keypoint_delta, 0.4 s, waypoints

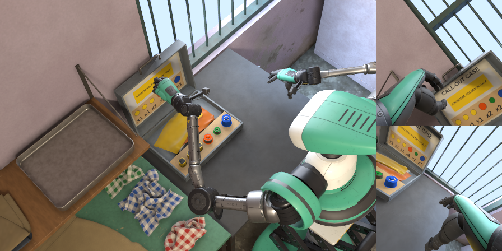R 254 1585 1217, -16 98 8, -70 -17 70, 96, tips 15 -12 123, 21 105 124, 4 107 125, -13 107 122, -28 104 102. L -240 1390 1101, -42 75 50, 49 66 -58, 28, tips 15 -25 124, 24 -68 126, 6 -68 125, -10 -40 66, -21 -39 59. Base. Camera 1751, -8 83 55, 100 10 0

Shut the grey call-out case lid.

R500500500t500500500i500500499m500500500r501499500l501500500 L478476585471466534484460518t500500500i500500500m500500500r500500500l500501499 B500500500
